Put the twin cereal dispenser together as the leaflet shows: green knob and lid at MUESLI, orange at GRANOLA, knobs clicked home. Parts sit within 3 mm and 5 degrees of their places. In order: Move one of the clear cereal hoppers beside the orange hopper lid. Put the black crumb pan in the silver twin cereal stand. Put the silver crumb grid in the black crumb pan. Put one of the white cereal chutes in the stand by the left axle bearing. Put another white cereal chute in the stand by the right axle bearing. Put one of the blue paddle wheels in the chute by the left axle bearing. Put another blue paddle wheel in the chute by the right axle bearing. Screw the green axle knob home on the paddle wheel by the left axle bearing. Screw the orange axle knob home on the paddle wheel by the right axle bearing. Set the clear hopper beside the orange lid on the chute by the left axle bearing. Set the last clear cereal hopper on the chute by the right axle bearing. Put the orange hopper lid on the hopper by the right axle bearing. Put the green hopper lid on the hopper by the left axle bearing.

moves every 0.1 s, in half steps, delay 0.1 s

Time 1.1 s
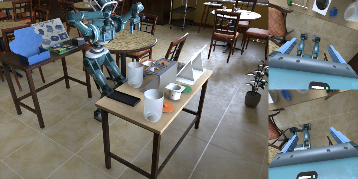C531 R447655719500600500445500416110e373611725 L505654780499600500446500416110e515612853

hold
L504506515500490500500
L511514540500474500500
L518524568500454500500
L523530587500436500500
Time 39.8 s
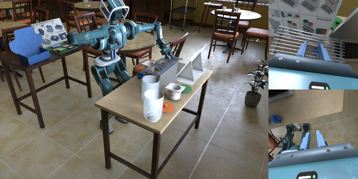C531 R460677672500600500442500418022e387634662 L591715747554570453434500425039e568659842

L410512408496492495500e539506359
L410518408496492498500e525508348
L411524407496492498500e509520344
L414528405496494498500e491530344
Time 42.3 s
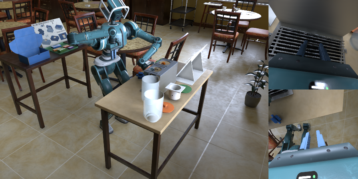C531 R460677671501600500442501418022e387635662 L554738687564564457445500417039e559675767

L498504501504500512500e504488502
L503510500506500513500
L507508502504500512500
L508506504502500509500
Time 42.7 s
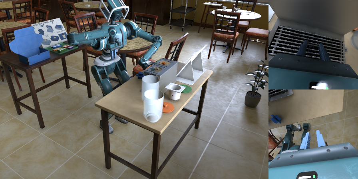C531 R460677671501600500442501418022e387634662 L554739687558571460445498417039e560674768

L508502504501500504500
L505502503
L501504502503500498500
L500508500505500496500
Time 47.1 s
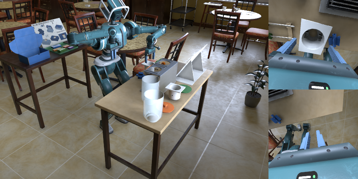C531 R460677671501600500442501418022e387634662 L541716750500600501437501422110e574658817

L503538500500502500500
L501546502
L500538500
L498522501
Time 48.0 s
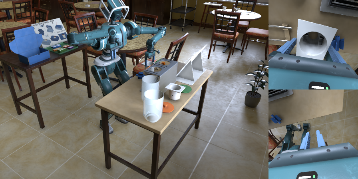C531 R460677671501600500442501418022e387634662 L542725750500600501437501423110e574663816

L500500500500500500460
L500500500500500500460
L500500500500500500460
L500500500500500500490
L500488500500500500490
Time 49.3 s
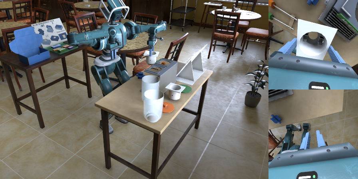C531 R460677671501600500442500418022e387635662 L545689739499600501488501401105e573645806

L527396438500422500500
L537404430500422500500
L547416424499424498500e465432443
L559434417499426498500e459436438
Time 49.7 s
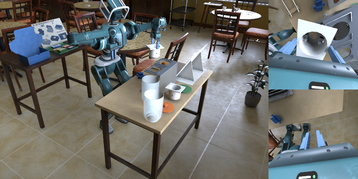C531 R460677671501600500442500418022e387634662 L552668724499600501544502410105e568633794

L568456413499430498500e458460428
L571486413499440498500
L566514419499450498500
L550534437500466497500
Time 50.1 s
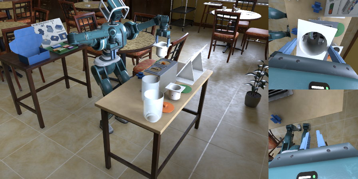C531 R460677671501600500442500418022e387634662 L566664707498600501578502438105e560628778

L530544461500482497500
L515540480
L508526494
hold
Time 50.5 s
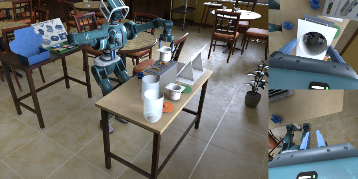C531 R460677671501600500442500418022e387635662 L570671701499600501583501445105e558632773

hold
L500500500
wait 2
L497514500
L497530500498502501500
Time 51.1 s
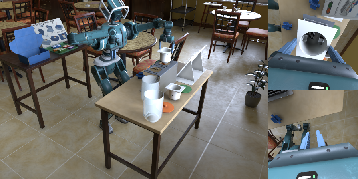C531 R460677671501600500442501418022e387635662 L570673701499600501583501444105e558633773

L498542501
L500548500
L500550500
L498552501
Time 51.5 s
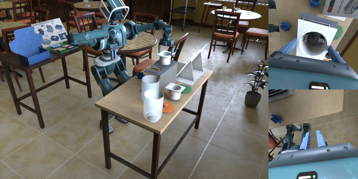C531 R460677671501600500442501418022e387635662 L570683701499600500583501444105e561637774

L498552501
L500552500
L500548500
L500540500
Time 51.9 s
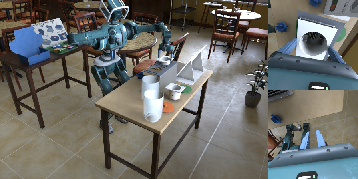C531 R460677671501600500442501418022e387635662 L570694701499600500583501444105e563643775

L500528500
L500518500
L498510501
L498506501
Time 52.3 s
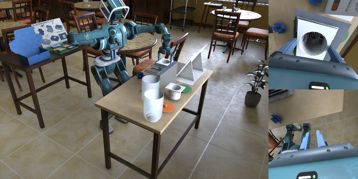C531 R460677671501600500442501418022e387635662 L570698701499600500583501444105e564645775

hold
hold
L498504501500500500510
hold
hold
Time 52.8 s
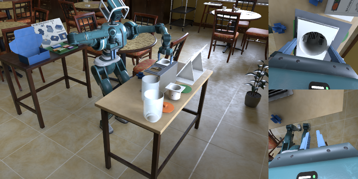C531 R460677671501600500442501418022e387635662 L570698701500600500583500444109e564645775

hold
L496492501
L496472501
L494454512
L491450527500496500500
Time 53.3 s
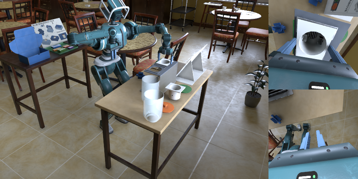C531 R460677671500600500442501418022e387635662 L570695701499600500583501444110e564642776

L491456553500488500500
L487458580500482500500e525468580
L484462602501476502500
L481472615501470502500
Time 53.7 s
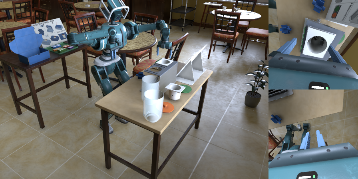C531 R460677671501600500442501418022e387634662 L567685717500600500589500454110e568636792

L482480619501468502500
L480486623501468502500
L480488623501468502500
L480488623501468502500
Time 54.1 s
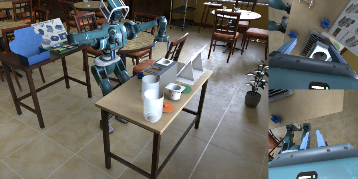C531 R460677671501600500442501418022e387634662 L563681739500600500596500473110e571636816

L480488620501474502500e485508614
L479488616501480502500
L480488603501486502500
L485490584
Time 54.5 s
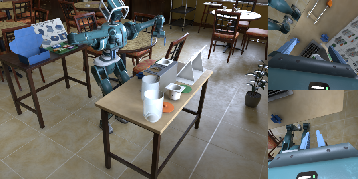C531 R460677671501600500442501418022e387635662 L558679764500600499600500490110e567640839

L491494556
L496498524503500500500
hold
hold
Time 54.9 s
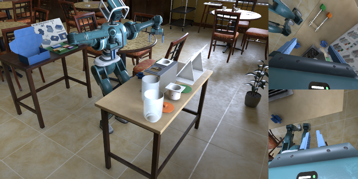C531 R460677672501600500442501418022e387635662 L556678773500600500600500492110e565642845

L500500500
B500500502
B499499507
B499498514
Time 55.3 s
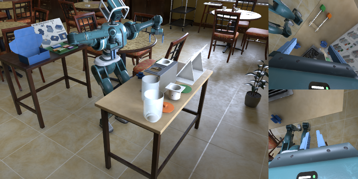C531 R460677671501600500443501418022e387635662 L556678774500600500600500492110e564642846

B498497522
B497496531
B496495538
B496494545
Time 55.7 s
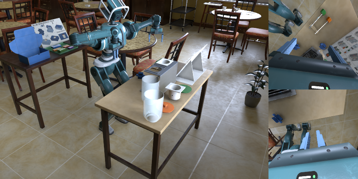C531 R467677672501600500449501414022e396634657 L555678781500600500600500500110e556642855

B496493551
B496492558
B495491564
B494491569
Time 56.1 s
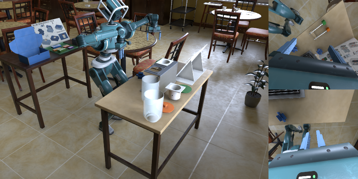C531 R480677675500600500463501407022e413634648 L550678797500600500599500515110e539642870

B494490573
B494490577
L500500500 B494489581
B493489583
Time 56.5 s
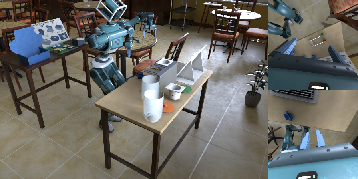C531 R497677683500600501484501401022e438634642 L539678817500600500593500536110e511642887

B493488585
B493488586
B493488586
B493489585
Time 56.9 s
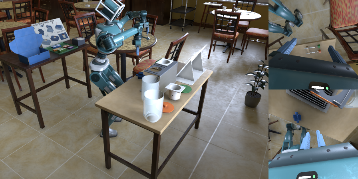C531 R514677696500600501509501400022e467634642 L521678836500600500581500558110e477642897

B494489584
B494489582
B494489579
B494490575
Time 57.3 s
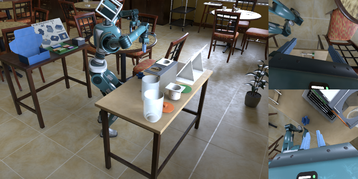C531 R527677713500600500533500406022e495634649 L499678850500600500564500576110e442642899

B494490572
B494491567
B495492561
B495493555
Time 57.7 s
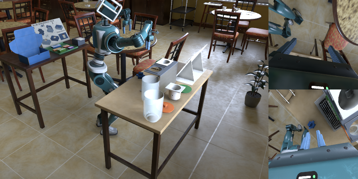C531 R534677729500600501552500414022e515634659 L479678858500600500547500588110e414642894

B496494549
B496494542
B497495535
B498496527
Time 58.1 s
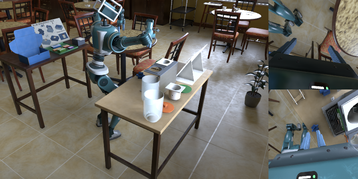C531 R537677741500600501564500423022e527634668 L464678861500600500534500594110e397642888

B499498520
B499499512
hold
hold
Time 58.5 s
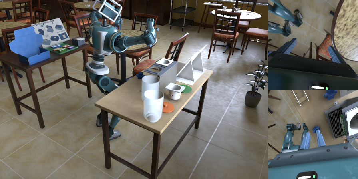C531 R538677745500600501567500426022e531634671 L459678861500600500530500595110e392642885

hold
hold
hold
R526500487500506500540
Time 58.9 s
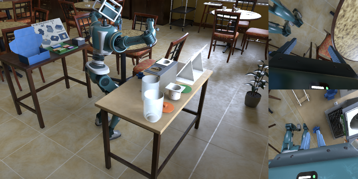C531 R538677745500600501567501426022e531635671 L459678861500600500530500595110e392642885

R553502473500512500540
R582504458500518500540
R599504447500522500540
R607504438500526500540
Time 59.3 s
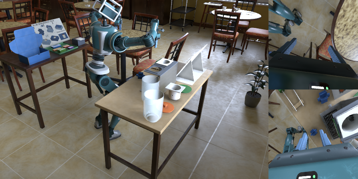C531 R553677737500600501558501418052e530640668 L459678861500600500530500595110e392642885

R610504436499530498540e497510492
R610504433499534498540e499502498
R609502431499536498540e504498505
R605506427499536498500e507498509
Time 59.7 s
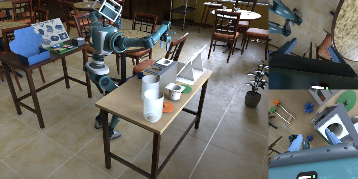C531 R576678723499600501537501407088e530641667 L459678861500600500530500595110e392642885

R604508422499536498500
R599510416499538498500
R593512411499540498500
R581518403498540497500
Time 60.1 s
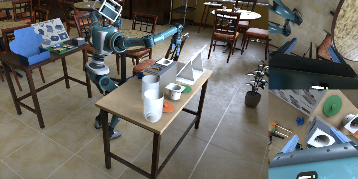C531 R597681706499600501510501400110e533641671 L459678861500600500530500595110e392642885

R569522397498538497500
R549526387499538498500
R529532382499538498500
R504538379499538498500
